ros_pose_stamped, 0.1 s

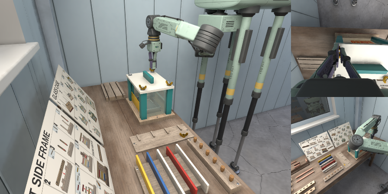R 523 -75 941, 0 0 -100, -2 100 0, 3. Base. Camera 921 869 1252, -31 -84 -45, -94 35 -1
pose: {position: {x: 0.5231, y: -0.0746, z: 0.9405}, orientation: {x: 0.012, y: -1.000, z: 0.001, w: 0.000}}
gripper: {position: 0.0029}
base: {forward: 0.0000, left: 0.0000, turn_left: 0.000}

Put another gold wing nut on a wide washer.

pose: {position: {x: 0.5245, y: -0.0708, z: 0.9395}, orientation: {x: -0.251, y: -0.968, z: 0.001, w: 0.000}}
gripper: {position: 0.0000}
base: {forward: 0.0001, left: 0.0001, turn_left: 0.000}
